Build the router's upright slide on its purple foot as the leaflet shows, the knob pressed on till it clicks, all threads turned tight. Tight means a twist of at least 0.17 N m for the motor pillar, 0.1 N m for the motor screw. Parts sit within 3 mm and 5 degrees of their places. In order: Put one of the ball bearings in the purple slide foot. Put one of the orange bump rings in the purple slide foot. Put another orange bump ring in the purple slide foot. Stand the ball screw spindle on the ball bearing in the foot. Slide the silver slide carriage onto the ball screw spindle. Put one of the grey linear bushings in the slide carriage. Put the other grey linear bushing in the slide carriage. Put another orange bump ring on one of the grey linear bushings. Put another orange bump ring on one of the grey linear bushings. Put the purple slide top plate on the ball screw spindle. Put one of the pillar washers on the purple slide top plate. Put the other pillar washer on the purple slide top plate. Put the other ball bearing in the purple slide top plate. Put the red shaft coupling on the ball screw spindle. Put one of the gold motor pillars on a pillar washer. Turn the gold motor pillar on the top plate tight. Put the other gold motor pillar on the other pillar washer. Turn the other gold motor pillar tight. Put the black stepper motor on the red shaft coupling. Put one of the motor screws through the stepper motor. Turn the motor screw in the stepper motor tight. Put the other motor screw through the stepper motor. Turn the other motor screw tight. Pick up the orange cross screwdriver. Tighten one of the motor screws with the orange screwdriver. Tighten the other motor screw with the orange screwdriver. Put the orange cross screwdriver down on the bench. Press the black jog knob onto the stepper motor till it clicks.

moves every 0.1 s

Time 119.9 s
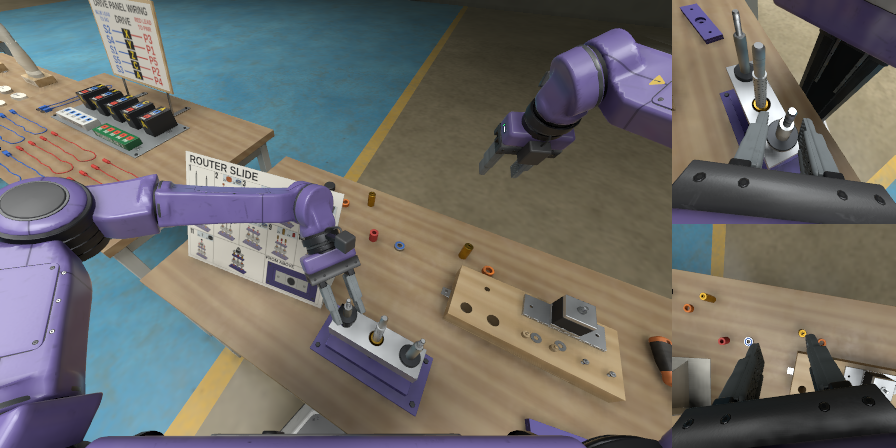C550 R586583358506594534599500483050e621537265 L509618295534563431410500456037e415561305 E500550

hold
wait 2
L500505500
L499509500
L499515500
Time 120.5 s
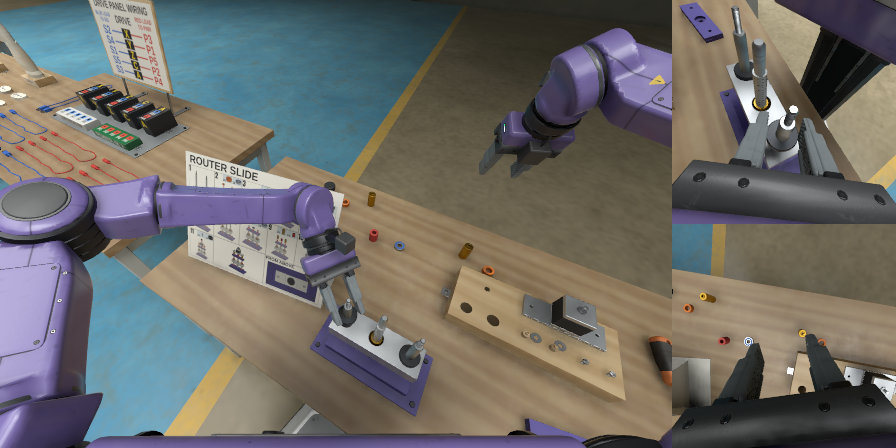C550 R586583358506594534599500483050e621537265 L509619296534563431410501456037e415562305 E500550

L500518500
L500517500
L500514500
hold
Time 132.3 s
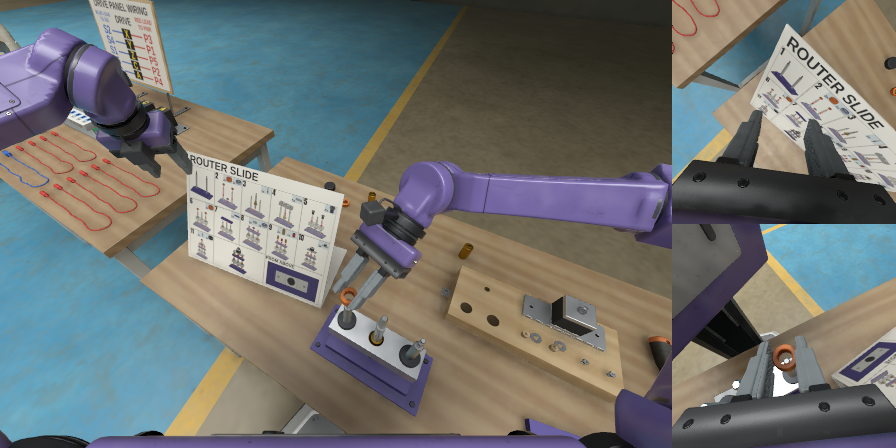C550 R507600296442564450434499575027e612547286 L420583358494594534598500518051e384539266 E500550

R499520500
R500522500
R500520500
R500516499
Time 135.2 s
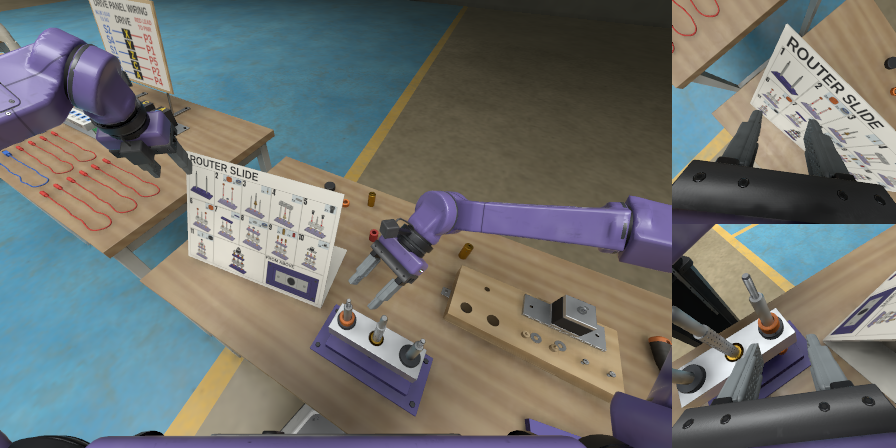C550 R517622310435564460448501585052e617557286 L420583358494594534598500518051e384539266 E500550

R537513555500526500500
R537513555500526500500e515508484
R537513555501526499500
R537512556501526499500
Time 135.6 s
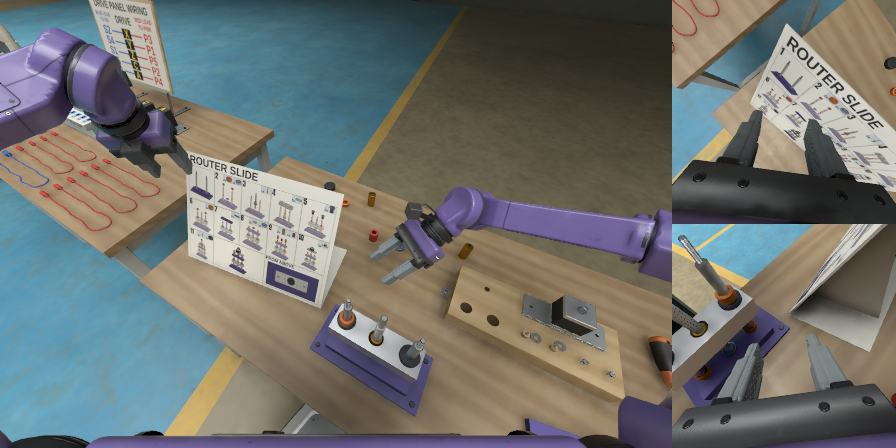C550 R528626326426564478472501596052e622560280 L420583358494594534598500518051e384539266 E500550

R537513556501526499500
R536513556500526500500
R532513555500526500500
R525512555500527500500
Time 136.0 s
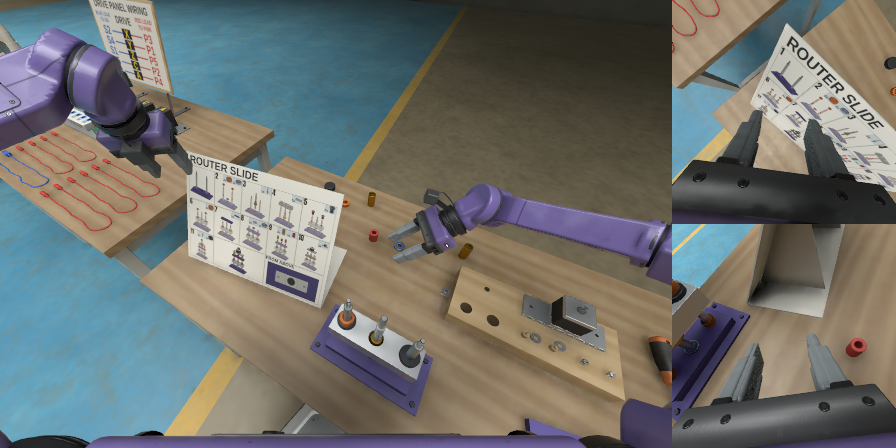C550 R539629343423564498498501600052e624563278 L420583358494594534598500518051e384539266 E500550

R515512555500527500500
R505512555501527499500
R494513555501526499500
R484512554501526499500
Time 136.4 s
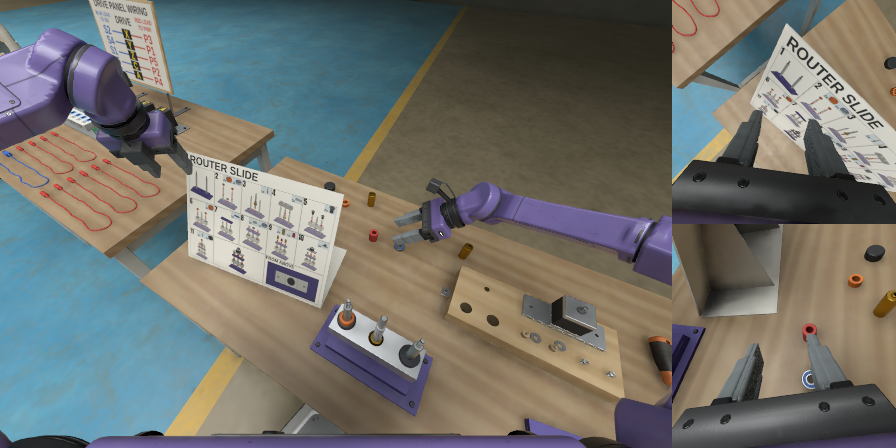C550 R542633359426565519525501597052e621564282 L420583358494594534598500518051e384539266 E500550

R475512554501526500500e474504530
R468512553501527500500e467502534
R464512553501527500500e458495537
R461512553501527500500e449490539
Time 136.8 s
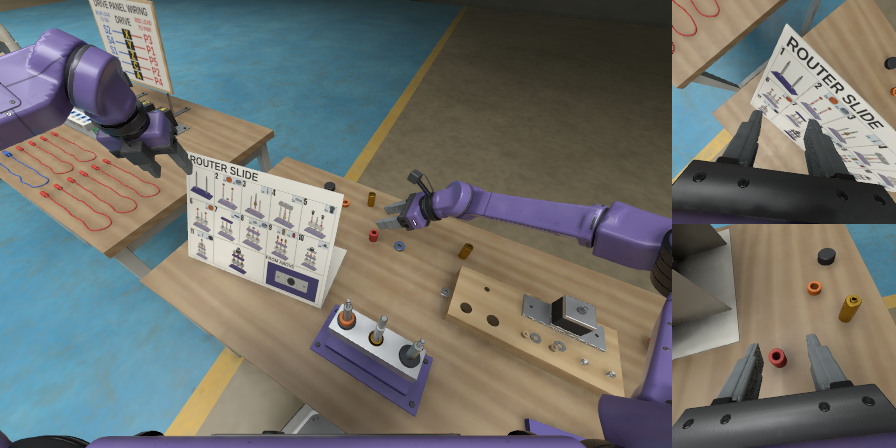C550 R535637375434565538550501586052e613565291 L420583358494594534598500518051e384539266 E500550

R460512552501527500500
R460512552501527500500
R460512552501526500500
R462512552501526500500
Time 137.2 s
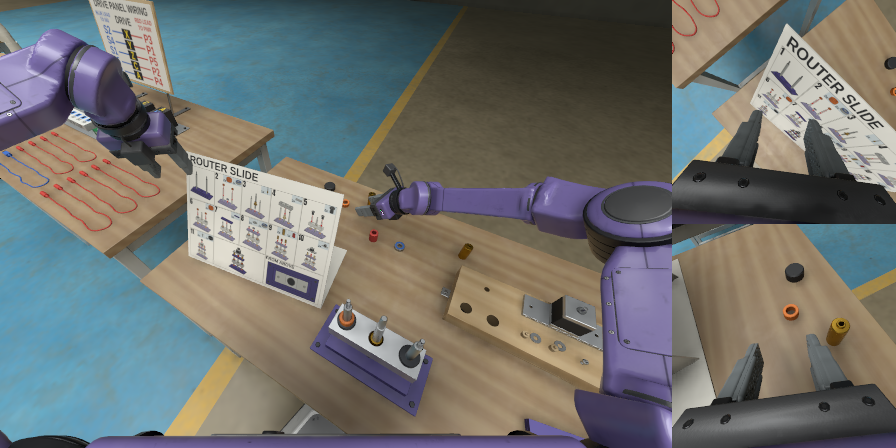C550 R523642391447566554572501570052e593560303 L420583358494594534598500518051e384539266 E500550

R464512550501525500500
R466512546502524500500
R472511537502519500500
R478511526502513500500
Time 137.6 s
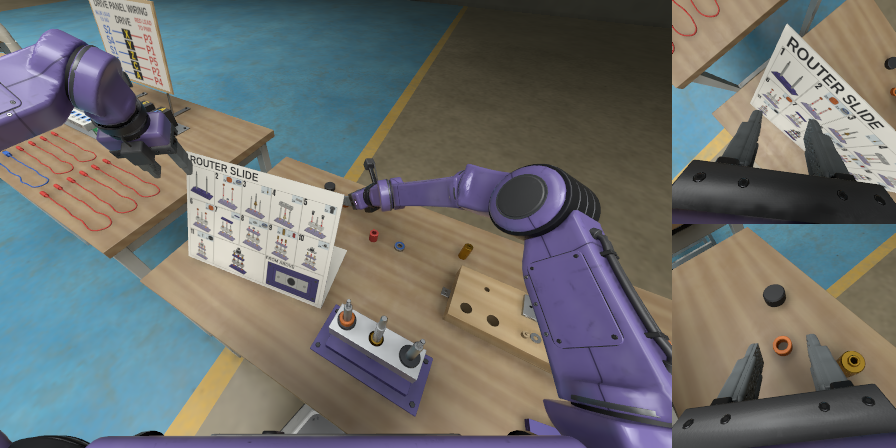C550 R514646405462565565587501550052e566560309 L420583358494594534598500518051e384539266 E500550

R486508515502508500500
hold
R496502502
hold
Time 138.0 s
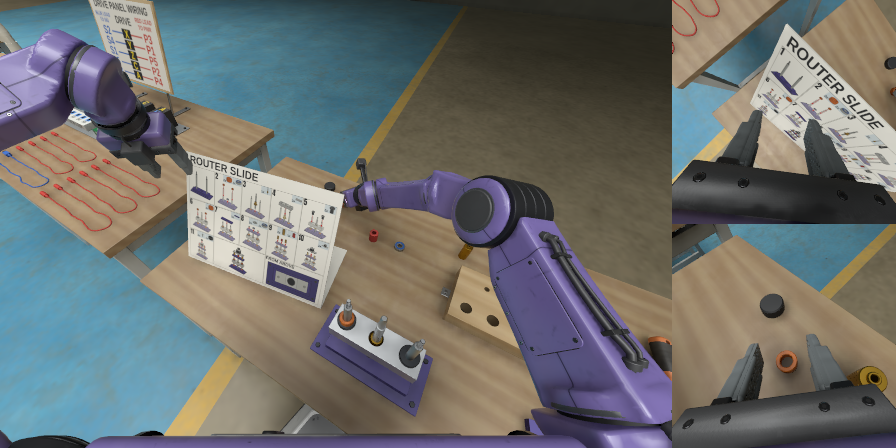C550 R511648409466564569590500544052e557563309 L420583358494594534598500518051e384539266 E500550

hold
hold
R499505501
R499510501
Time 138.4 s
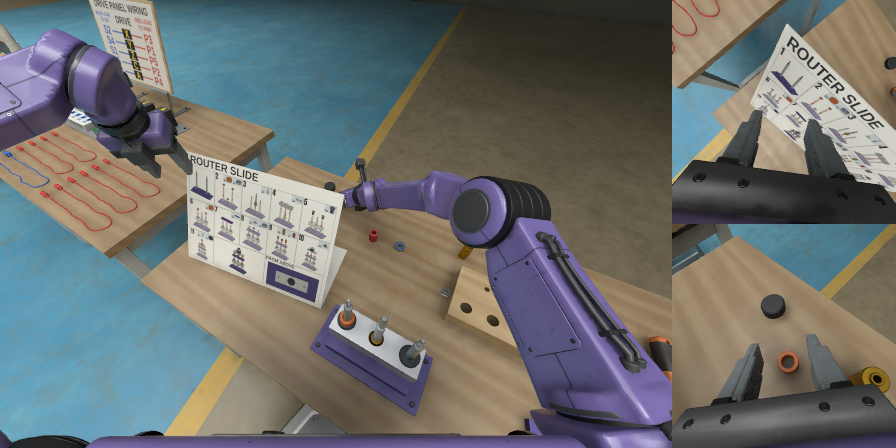C550 R510648409466564569590500544052e556563309 L420583358494594534598500518051e384539266 E500550

R499515501
R499517501
R499517501
R500515500
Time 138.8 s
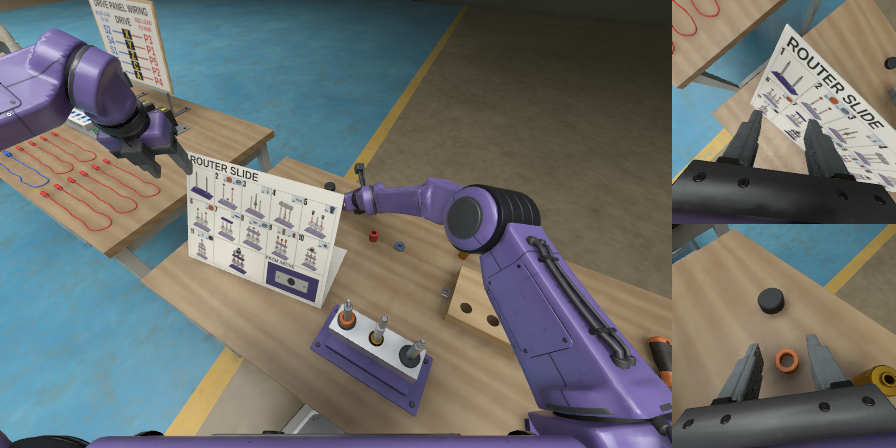C550 R510653409466564569590500544052e555568310 L420583358494594534598500518051e384540266 E500550

R500511500
hold
hold
R500501500500500499495
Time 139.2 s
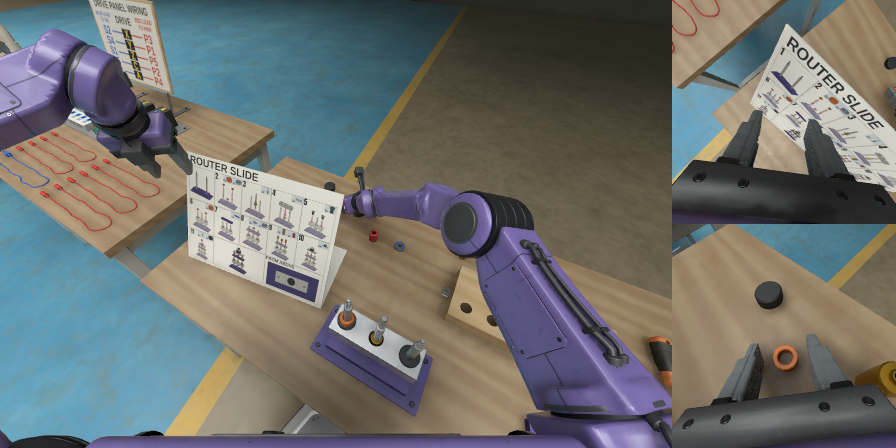C550 R510656409466564569590500544052e555570310 L420583358494594534598500518051e384540266 E500550

hold
R500500500500500500495
R500499500500500500500
R500500500500500500495
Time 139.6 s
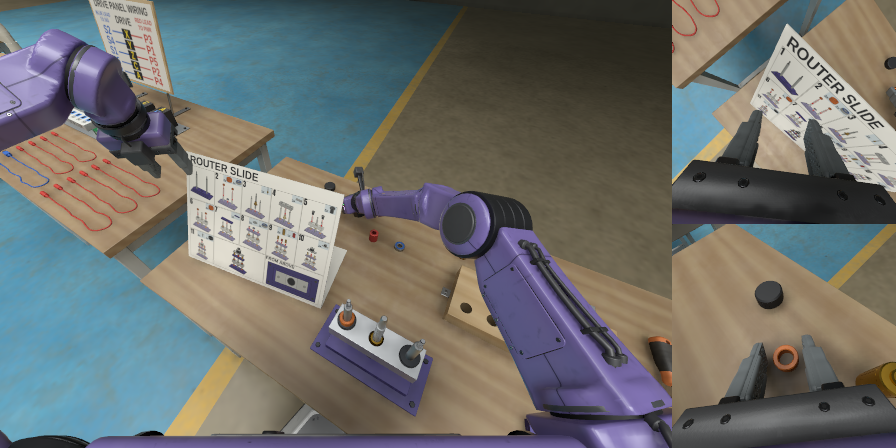C550 R510656409467564569590500544042e555570310 L420583358494594534598500518051e384540266 E500550

hold
R500500500500500500495
hold
R501499500500500500495
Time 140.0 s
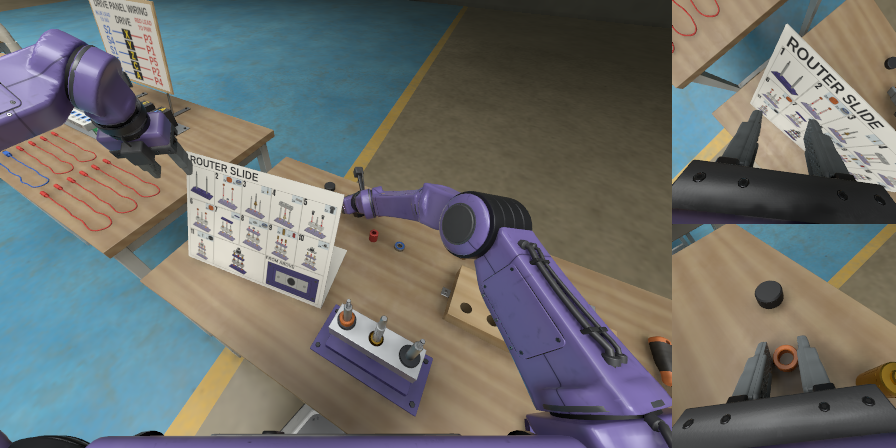C550 R510656409467565569590500544032e555570310 L420583358494594534598500518051e384540266 E500550

hold
R500499499500500500495
R500500500
R500500500500500500495
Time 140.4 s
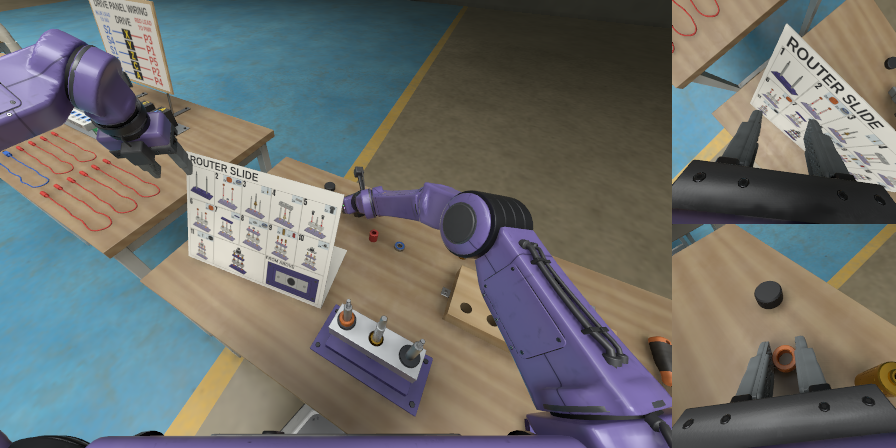C550 R510656409467565569590500544027e555570310 L420583358494594534598500518051e384539266 E500550

hold
R500500500
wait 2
R500493500
R500484500
R500469500
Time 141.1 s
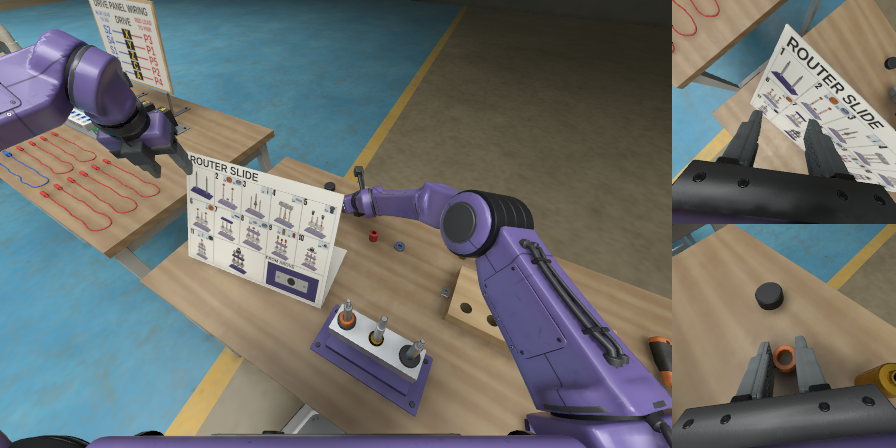C550 R510655409467565569590500544027e555569310 L420583358494594534598500518051e384539266 E500550

R500456499
R500446500
R500443500
R500451500e510467493
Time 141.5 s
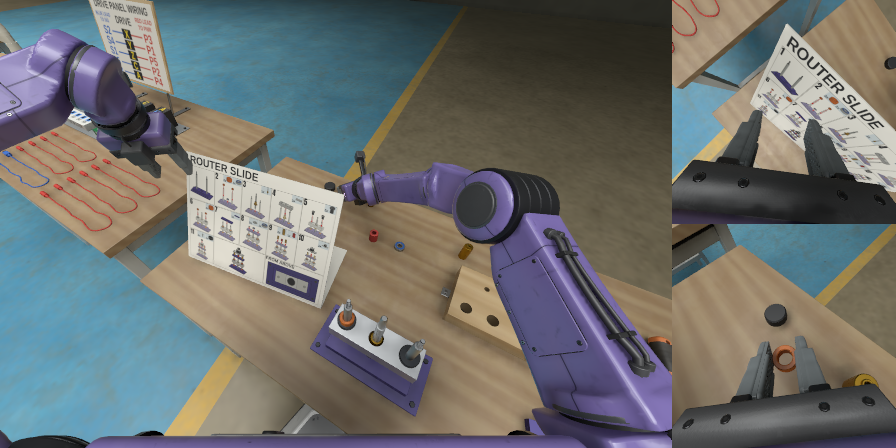C550 R510641409467564569590499544027e556558308 L420583358494594534598500518051e384539266 E500550

R500462500
R500477500
hold
hold
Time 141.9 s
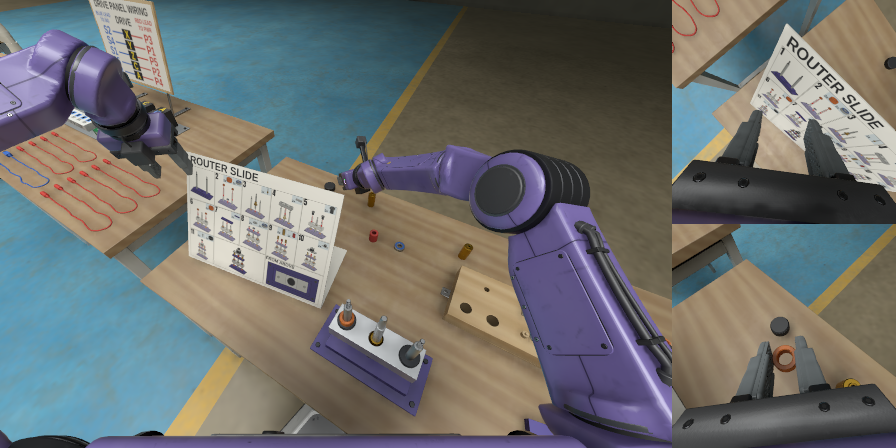C550 R510631409467565569590500544027e558552307 L420583358494594534598500518051e384540266 E500550

hold
hold
hold
B500500495
B500500482
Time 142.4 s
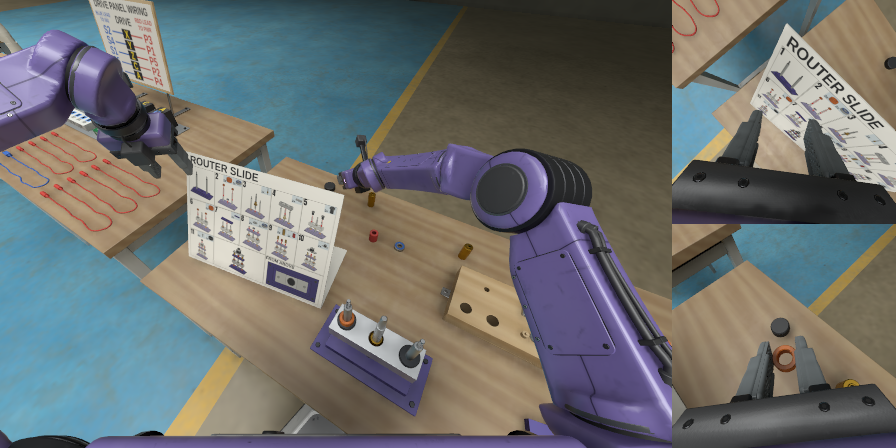C550 R510631409467565569590500544027e558552307 L420583358494594534598500518051e384540266 E500550

R501500500 B500500463
R503500500 L503499501 B500500446
B500500435
R504500500 B501500433
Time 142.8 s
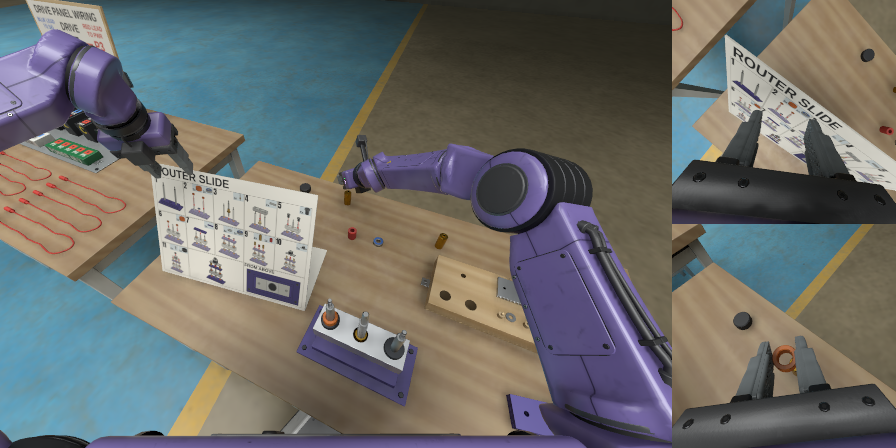C550 R510631409467565569590499544027e558551307 L420583358494594534598500518051e384539266 E500550

B501500439
B501500453
R498500499 B500500471
L498500499 B498500490
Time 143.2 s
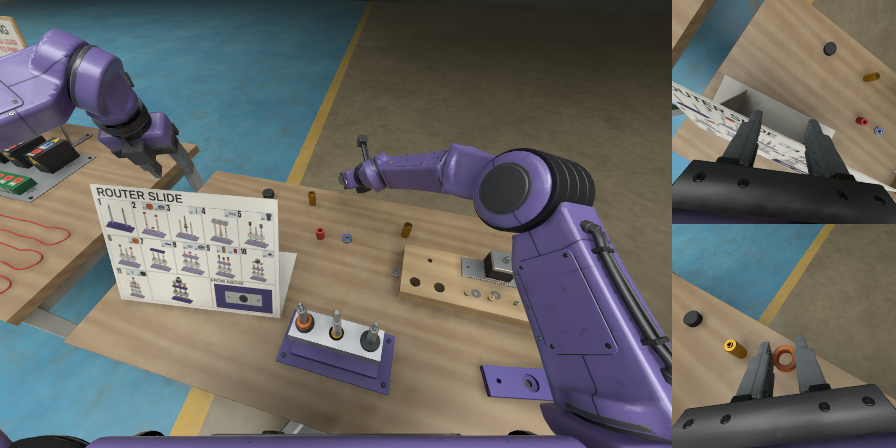C550 R510631409466565569590500544027e558551307 L420583358494594534598500518051e383539266 E500550

R496499499 L497500498 B489500499
R497499499 B474500503
B459500505
B447499509
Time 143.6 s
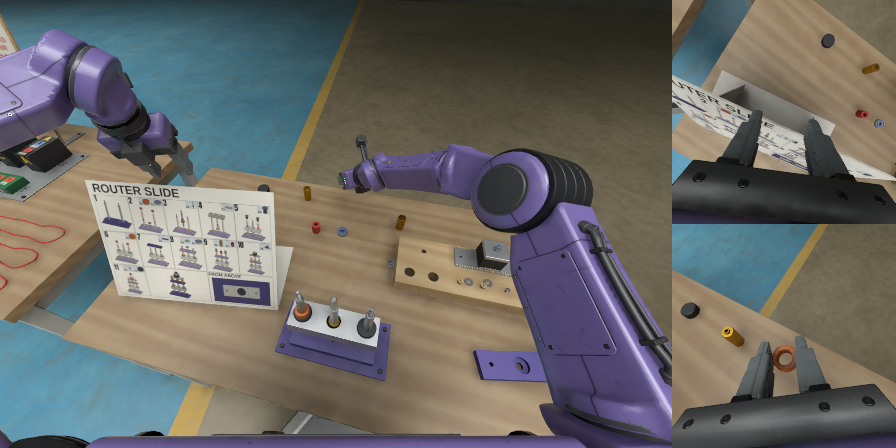C551 R510632409467565568590500544027e558551305 L420584357494594533598500518051e384539264 E500550

B439499508
B435498507
B436498506
B441498504
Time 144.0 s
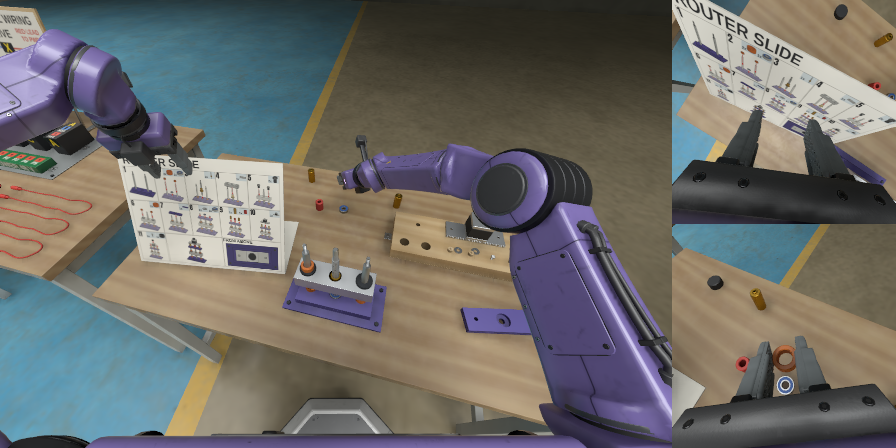C550 R510631409467565569590500544027e558551307 L420583358494594534598500518051e384540266 E500550

B449498501
B461498501
B476498500
hold
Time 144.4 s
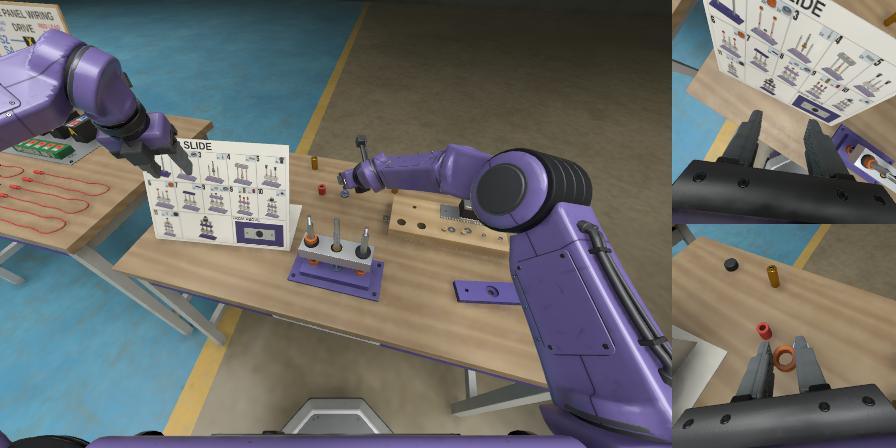C550 R510630410467564569590499544027e558552308 L420583358494594534598500518051e383540267 E500550

hold
hold
hold
hold
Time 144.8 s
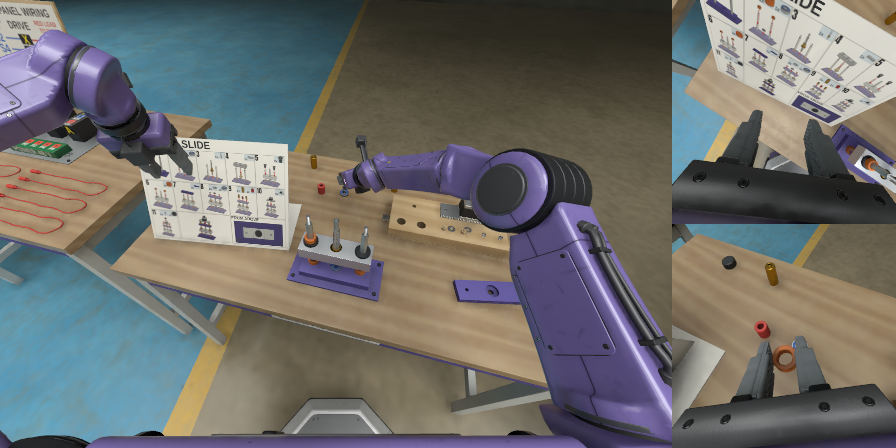C550 R510631409467565568590500544027e558551306 L420584358494594533598500518051e383539265 E500550

hold
hold
hold
B500500500
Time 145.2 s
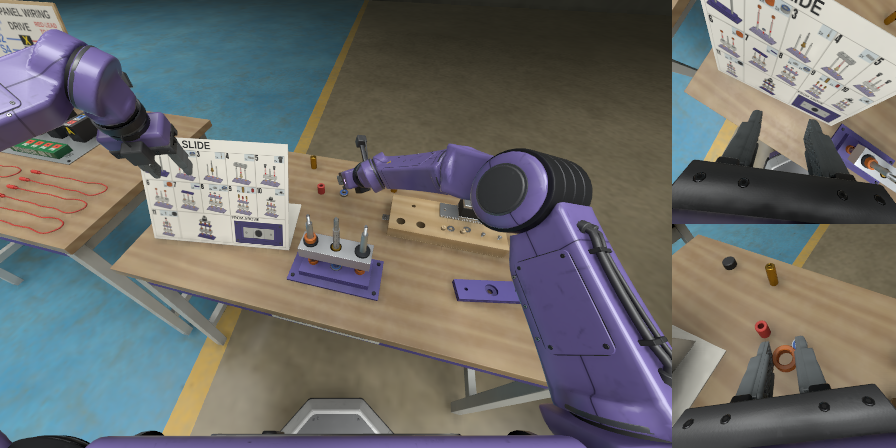C550 R510631409467565569590500544027e558551306 L420583358494594534598500518051e384540266 E500550

hold
Re506502501
hold
Re513506503
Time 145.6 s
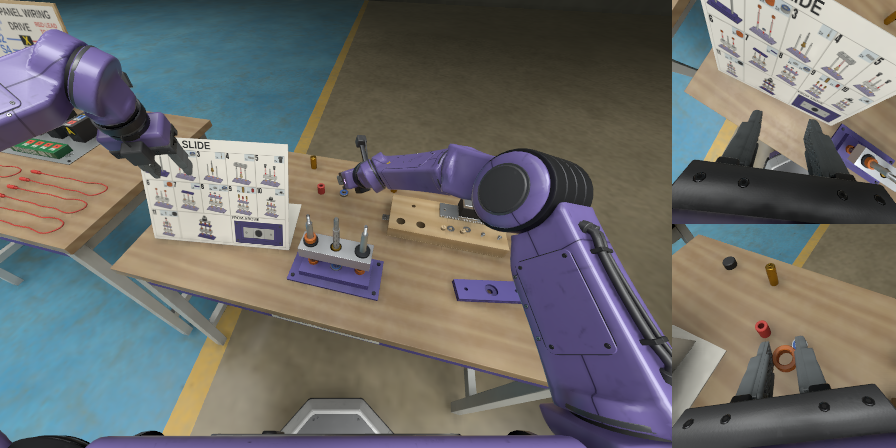C550 R510631409467565569590499544027e559552307 L420583358494594534598500518051e384540266 E500550

Re515507503
Re521510503
Re523513504
Re526517504
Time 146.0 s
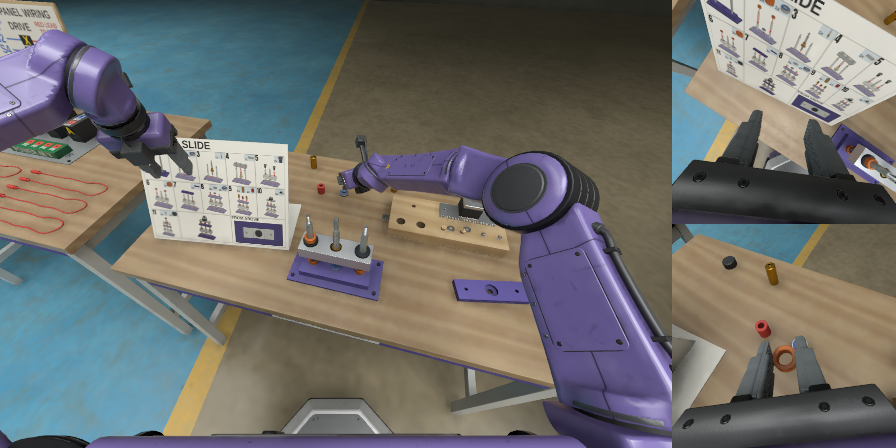C550 R510631409467565568590500544027e564554308 L420583358494594534598500518051e384540266 E500550

Re527521504
Re528526504
Re529529502
R501494501e524524501
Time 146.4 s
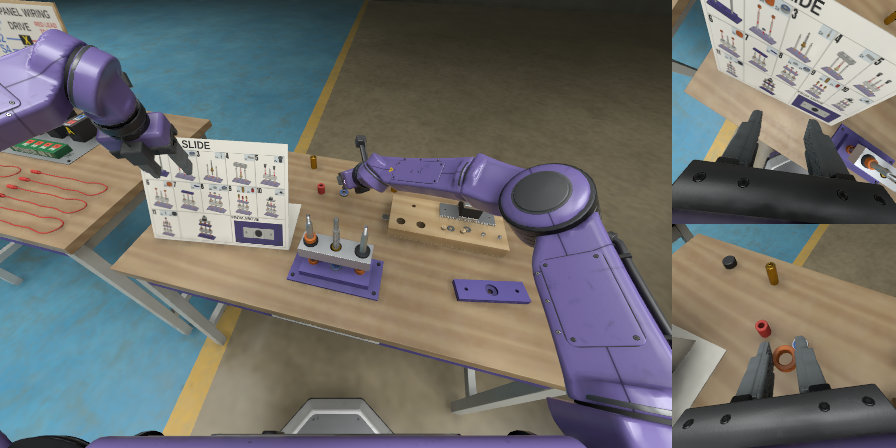C550 R510631409467565568590500544027e572561309 L420583358494594534598500518051e384540266 E500550

R502487501501502500500e515510500
R501473499501504500500e510491496
R500456495500507500500e506475494
R499445485500509500500
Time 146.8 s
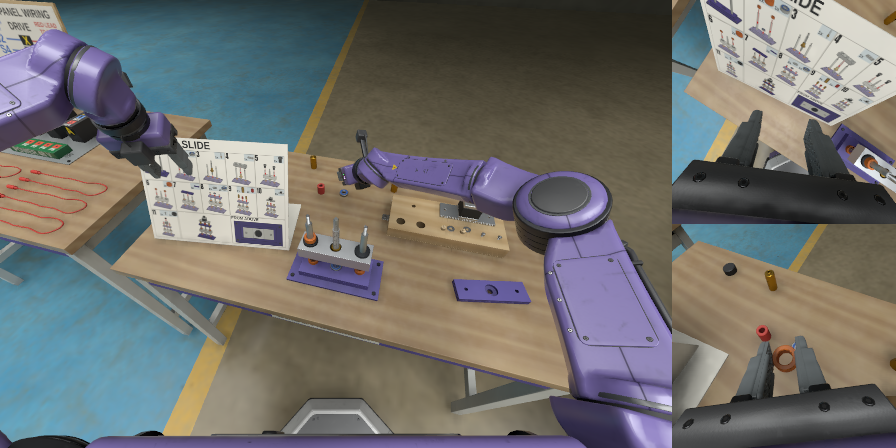C550 R510625409469564570591500541027e576562308 L420583358494594534598500518051e383540266 E500550

R497441472500512500500
R497448456500513500500
R499459442500514500500
R502470432499514500500
